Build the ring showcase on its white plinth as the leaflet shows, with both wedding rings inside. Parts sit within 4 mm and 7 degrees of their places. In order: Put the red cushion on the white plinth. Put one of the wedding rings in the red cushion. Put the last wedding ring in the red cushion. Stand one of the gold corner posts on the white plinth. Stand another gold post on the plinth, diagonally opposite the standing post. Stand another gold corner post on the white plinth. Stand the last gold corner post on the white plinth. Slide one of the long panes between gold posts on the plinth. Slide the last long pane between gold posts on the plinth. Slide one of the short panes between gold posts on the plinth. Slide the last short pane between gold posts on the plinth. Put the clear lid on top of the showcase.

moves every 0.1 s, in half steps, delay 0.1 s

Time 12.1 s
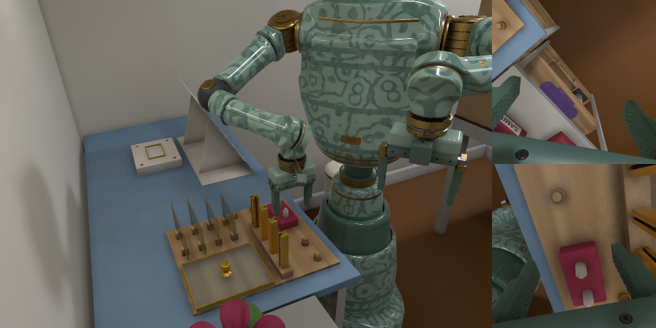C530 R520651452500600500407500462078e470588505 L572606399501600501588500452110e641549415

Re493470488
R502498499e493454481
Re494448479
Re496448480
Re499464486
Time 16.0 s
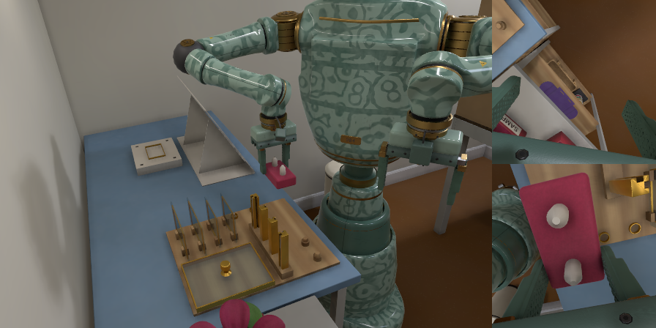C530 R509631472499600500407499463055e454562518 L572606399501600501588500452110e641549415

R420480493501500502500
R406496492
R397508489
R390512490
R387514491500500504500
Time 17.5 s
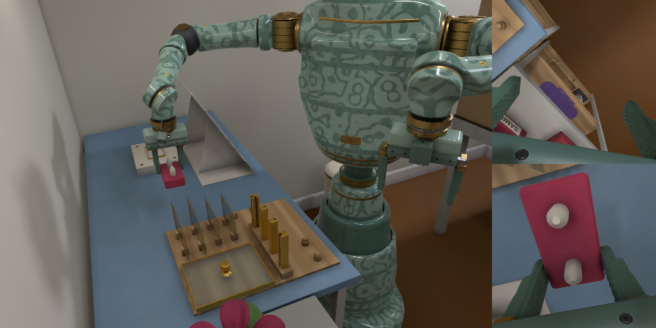C530 R433636486495600501407496463055e447558554 L572606399501600501588500452110e641549415

R416520576500502504500
R416520576
R418520576
R422520580501500502500
R429520586
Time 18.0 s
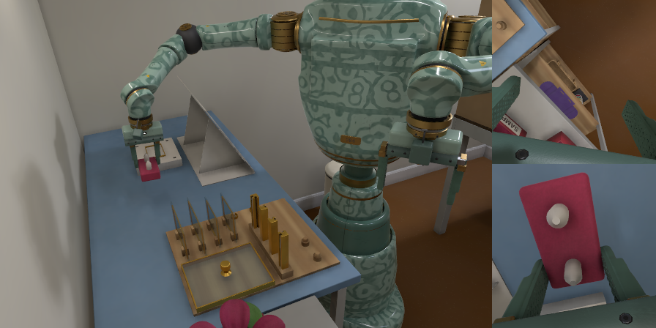C530 R413641504494600501407495464055e448560565 L572606399501600501588500453110e641549415

R443518596500500504500
R457518603
R473516610
R487514613501502502500
R496514615
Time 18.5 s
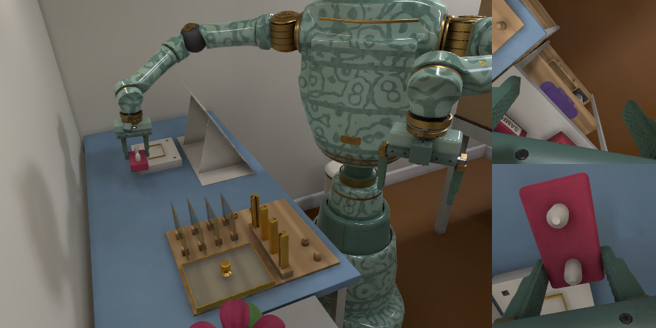C530 R397647528492600501407493464055e451561575 L572606399501600501588500452110e641549415

R500514614501500502500
R498514615501500502500
R499512612
R501514605
R500516592e517500528 Le498500501
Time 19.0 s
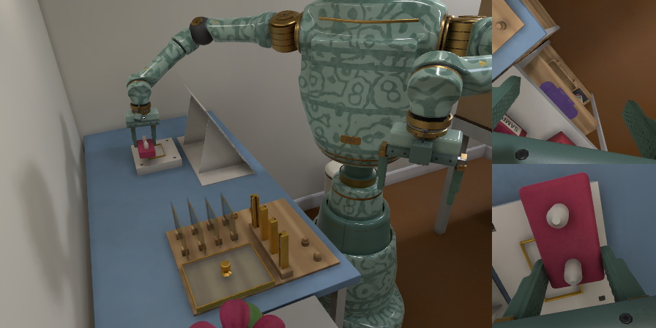C530 R396651562491600501407492464055e457558589 L572606399501600501588500453110e641549415

R499520563501500502500
R500522532
R501516513
hold
hold
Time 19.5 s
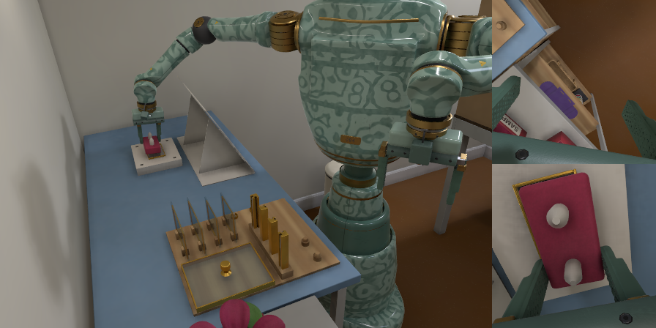C530 R396656576490599502407491464055e459559591 L572606399501600501588500453110e641549415

hold
hold
R505502502
R510504504
R511502506500498500500
R509502505
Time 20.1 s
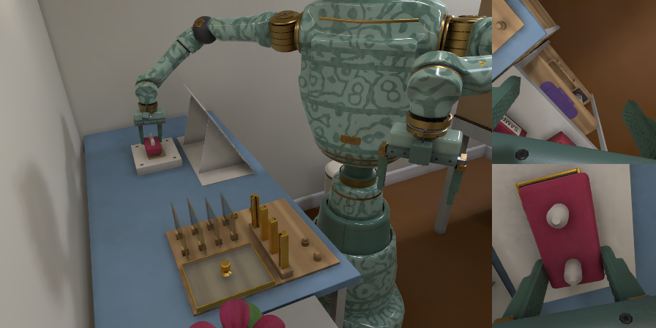C530 R396657576490599502407491464055e459559592 L572606399501600501588500452110e641549415

R503506503
R503510501
R506506498
R509502496
R506504500500500494500
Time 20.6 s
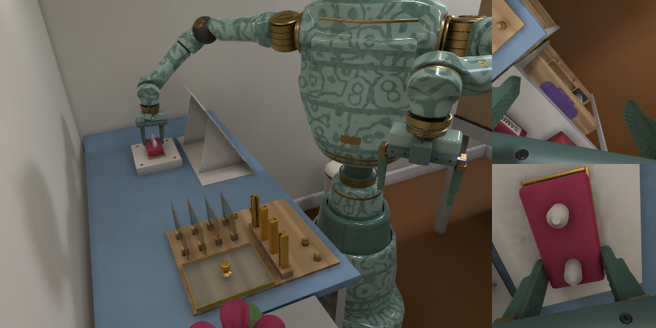C530 R398658577490599502408491463055e459559592 L571606399501600501588500452110e641549415

R503508501499500487500
R503512501498500484500
R501510502499500486500
R501506502
hold
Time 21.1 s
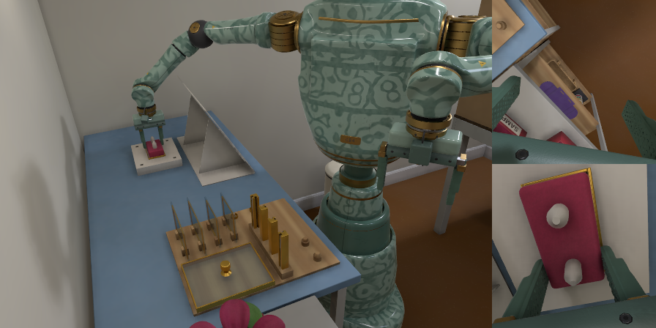C530 R398660577500600501407500463055e456561586 L571606399501600501588500453110e641549415

hold
hold
R500500500500500500500
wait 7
R500500500500500500523
hold
hold
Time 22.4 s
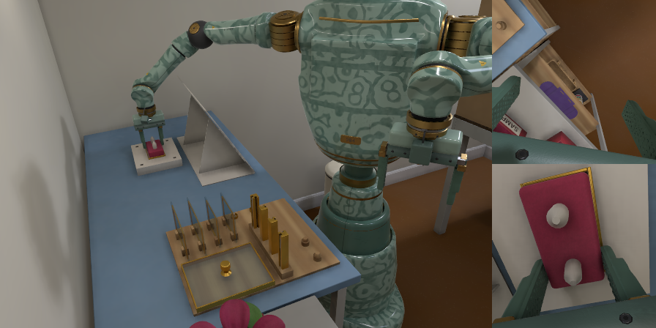C530 R398661577499600501407500463070e455561585 L572606399501600501588500452110e641549415

hold
hold
R503486501
R503464501499500498500
R504444494
R505432485500502500460
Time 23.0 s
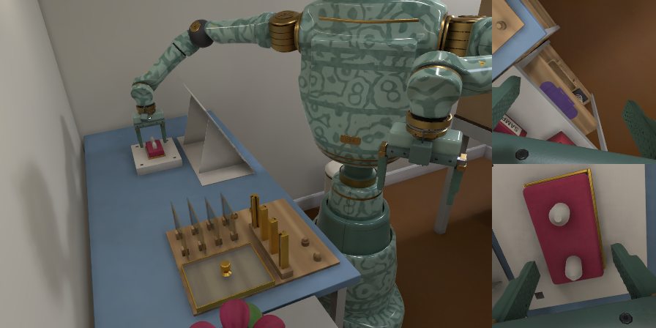C530 R398657577500600501407500463078e457560588 L571606399501600501588500452110e641549415

R506436465500504500500
R508452445500506500500
R509472421500508500500
R514490404500512500500
R516500395499516498500
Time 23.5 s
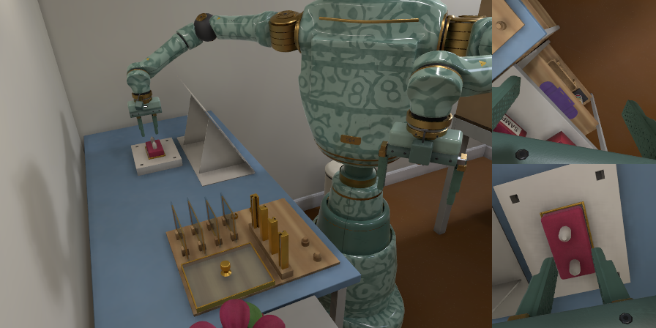C530 R400644565500600501406500467038e459557593 L572606399501600501588500453110e641549415

R519506391500518500500
R528508392500518500500
R538508395500518500500
R548508399499518498500
R559510405499518498500
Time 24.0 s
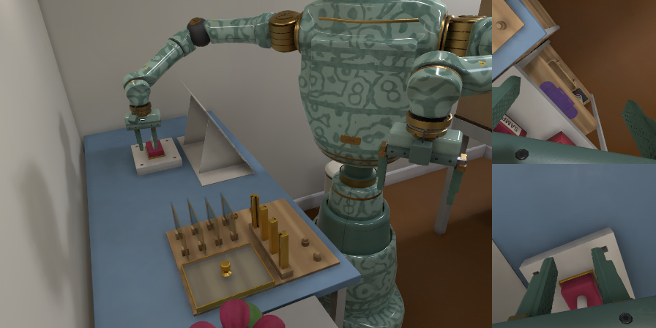C530 R406646537500600501402500482038e454559583 L572606399501600501588500452110e641549415

R568510412500518500500
R574508417500520500500
R575508418498520501500e489506466
R578510420500520500500e487504456
R578510420500518500500e486504449
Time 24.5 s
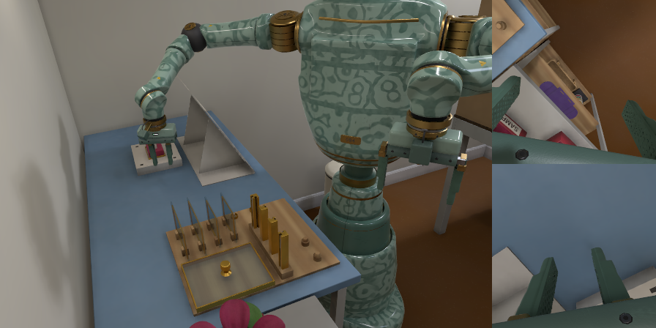C530 R422648516500600501400500497038e451561574 L572606399501600501588500452110e641549415

R578510420500518500500
R578508421499518498500
R582508424499520498500
R587510433500520500500
R594510443500518500500
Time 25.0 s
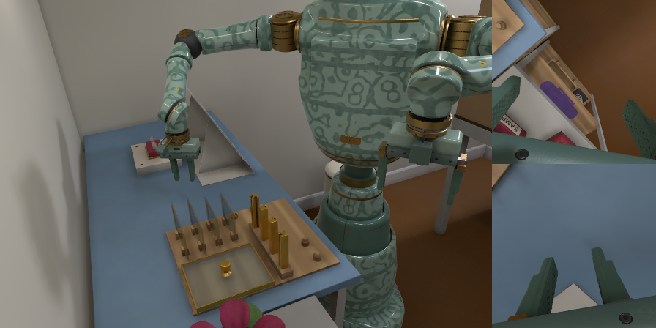C530 R445651493500600501401500516038e448564558 L572606399501600501588500453110e641549415

R600508454500518500500
R604508465500518500500
R607508472500518500500
R610508478499516498500e508518445
R604508480497512499500
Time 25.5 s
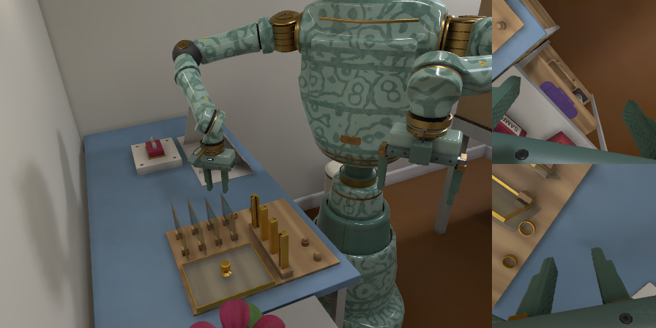C530 R471654481500600501405499532038e448569544 L572606399501600501588500452110e641549415

R597508483500508500500
R575514487500506500500
R545520493
R519518499
R504508500
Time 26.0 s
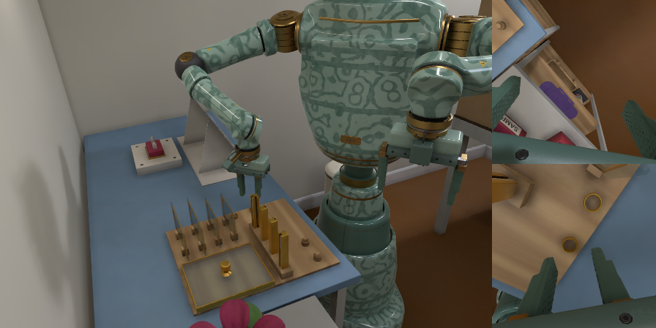C530 R493657477500600500408499539038e452575531 L572606398501600501588500452110e641549415

hold
hold
R500502500
R502514499
R504528499
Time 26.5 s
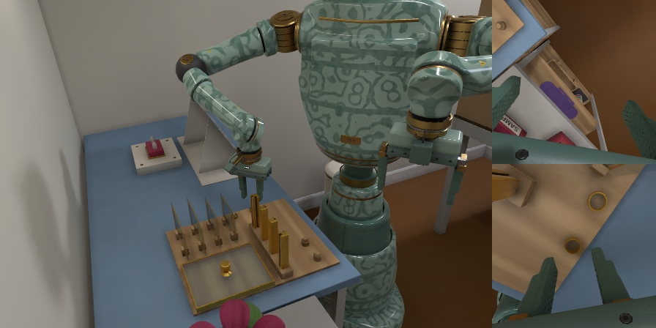C530 R494659477500600500408500539038e452575531 L572606399501600501588500452110e641549415

R502538499
R500540500
R500532500
R500522500
hold
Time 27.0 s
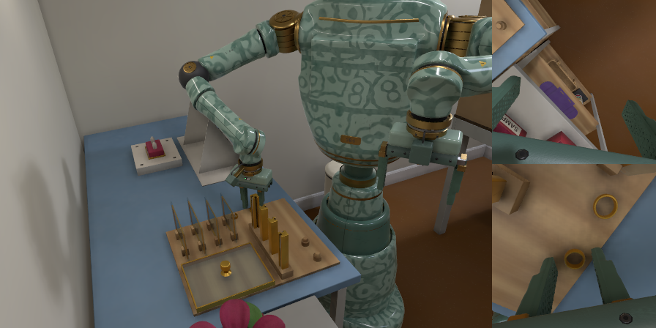C530 R494667477500600500408500539038e454580529 L572606399501600501588500453110e641549415

hold
hold
R501500502500500500477
hold
hold
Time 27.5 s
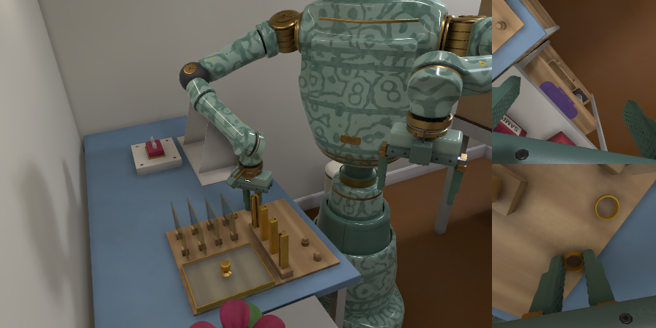C530 R494669477500600500408500539022e454581529 L572606399501600501588500453110e641549415

R500500500
R500500500500500500491
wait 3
R496480501
R488462503
R462460507
R432468514
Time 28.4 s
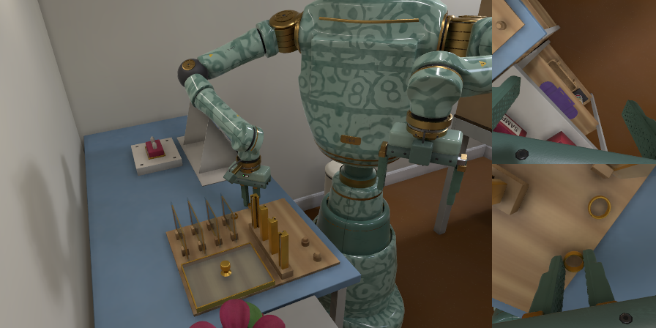C530 R492664477500600500408500539021e453579530 L572606399501600501588500452110e641549415

R408476517
R394482521
R390486522
R390486527e491470547
R396484535
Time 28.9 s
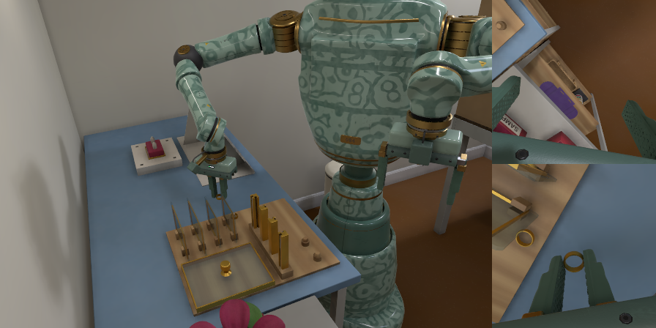C530 R466659482500600500408500539021e449572544 L572606399501600501588500452110e641549415

R400484546
R405484559
R410482566
R417482574
R422482579
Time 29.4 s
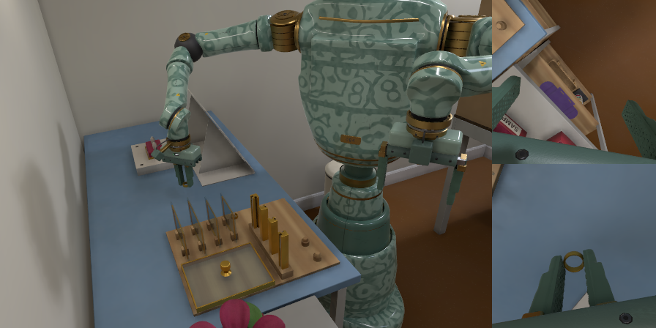C530 R441654496500600500408500539021e448565558 L572606399501600501588500452110e641549415

R423482582
R423482582
R422484580
R424484580
R428482585
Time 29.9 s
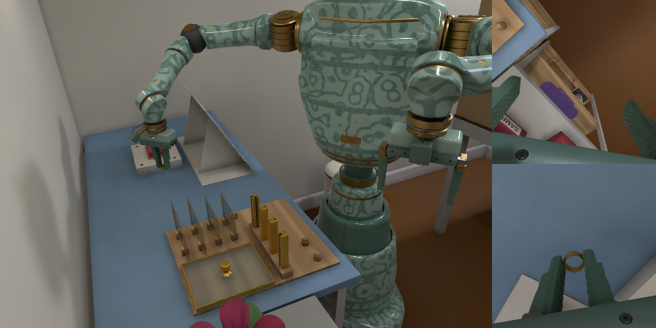C530 R422650515500600501408500539021e451561573 L572606399501600501588500453110e641549415

R434482589
R443484594
R451484599
R462484605
R473484610
